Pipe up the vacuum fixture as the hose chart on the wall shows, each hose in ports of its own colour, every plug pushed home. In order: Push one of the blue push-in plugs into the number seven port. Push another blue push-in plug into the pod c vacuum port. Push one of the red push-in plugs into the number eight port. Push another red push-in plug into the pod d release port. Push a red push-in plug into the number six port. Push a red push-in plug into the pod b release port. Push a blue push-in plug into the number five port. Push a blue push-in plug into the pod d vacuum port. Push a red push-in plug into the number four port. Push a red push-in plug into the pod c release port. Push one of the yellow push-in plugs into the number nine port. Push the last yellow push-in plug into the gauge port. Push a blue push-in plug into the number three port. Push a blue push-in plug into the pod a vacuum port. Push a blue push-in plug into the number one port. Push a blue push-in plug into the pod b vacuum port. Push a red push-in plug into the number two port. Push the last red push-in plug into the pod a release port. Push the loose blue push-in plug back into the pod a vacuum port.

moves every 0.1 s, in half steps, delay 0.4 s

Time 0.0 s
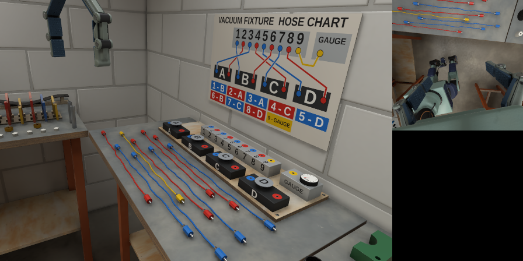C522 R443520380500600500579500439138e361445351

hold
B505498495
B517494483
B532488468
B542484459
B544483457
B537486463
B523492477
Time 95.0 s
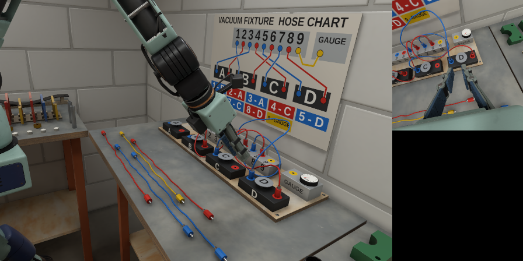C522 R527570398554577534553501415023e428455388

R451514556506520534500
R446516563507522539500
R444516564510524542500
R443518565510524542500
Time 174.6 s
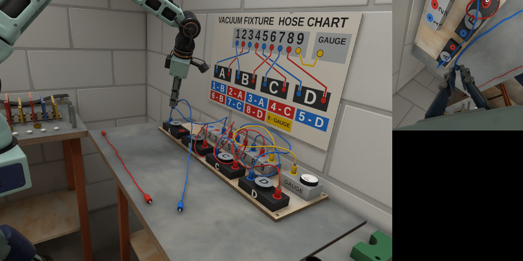C522 R484565493487594531493531405014e420467433

R562540531493472458500
R562546531493472458500
R559548528493474461500
R554550525492478467500
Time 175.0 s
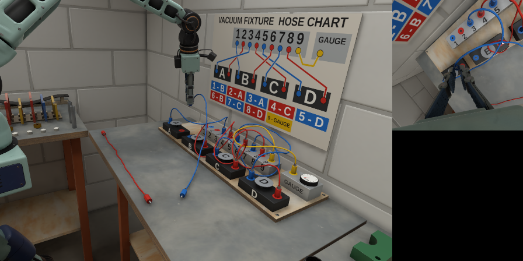C522 R498566501508597525522523405014e420472440

R544548520495482473500
R527542513498488483500
R515536505501496492500
R508526501
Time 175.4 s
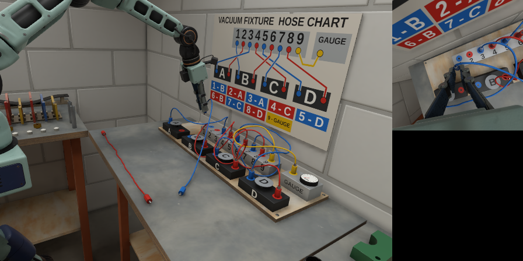C522 R511575508530592523545507411014e420479447

R502518499
R499508498500500500500
hold
hold
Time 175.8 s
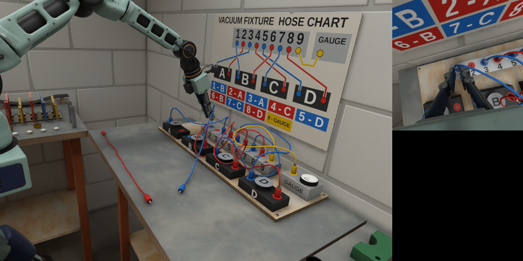C522 R517584511539589524552500415014e422486450

R499510498499500498500
R499516498
R499520498
R497520500
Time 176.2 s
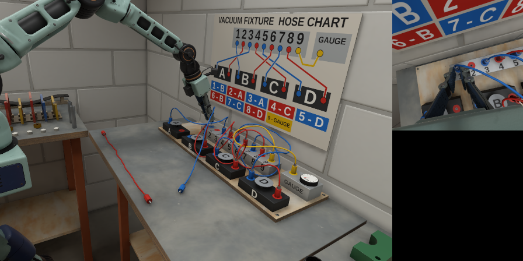C522 R517585510539589524552500415014e422486451

R497520500498500501500
R497526500498498504500
R496532501497498505500
R494538500497500505500
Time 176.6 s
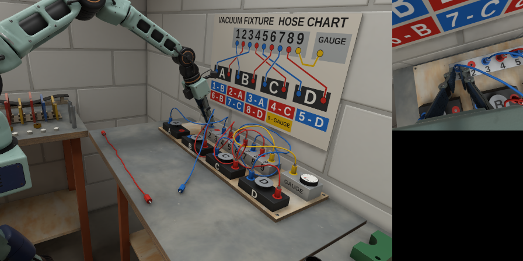C522 R517588510540589524552499415014e422487452

hold
hold
R494516500
R496506498498500504500
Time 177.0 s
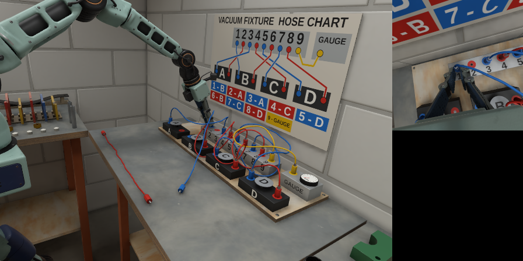C522 R517590510540589524553499415014e423489452

R497500500498500501500
R499496498500500500500
R499494498
hold
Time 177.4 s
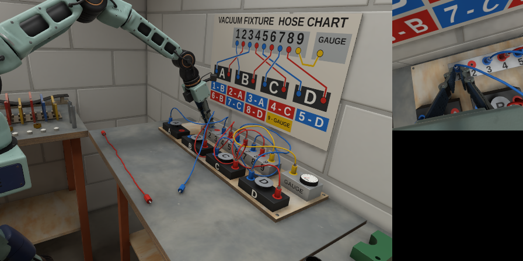C522 R517591510540589523552499415014e423489452

hold
R499498498
hold
hold
